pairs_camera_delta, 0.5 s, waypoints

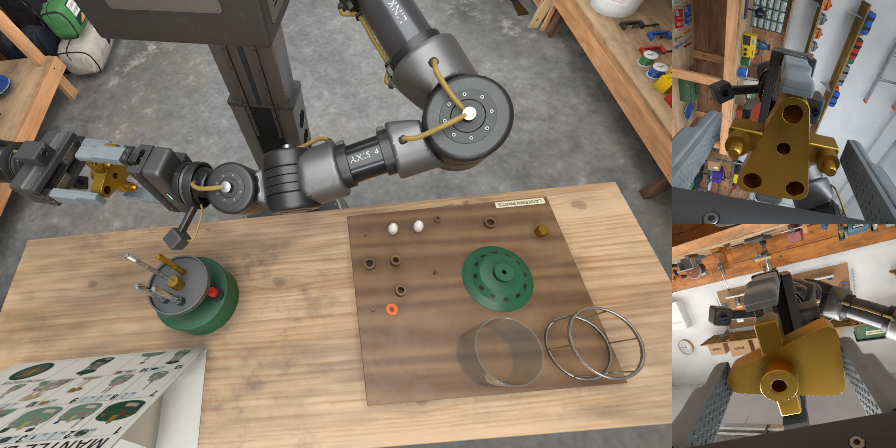R -352 -78 501, 98 12 -13, 17 -89 42, 80. L -343 -75 498, -98 -13 13, -6 -44 -89, 92. Base. Camera 735, -6 -45 -89

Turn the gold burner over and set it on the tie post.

R: position x=-6 y=+10 z=-4 rotation rx=-17.6 ry=-11.9 rz=+4.9 grip=-10 | L: position x=+186 y=+6 z=+32 rotation rx=-4.3 ry=+23.5 rz=-11.5 | base forward=+0 left=+0 turn_left=+0.0
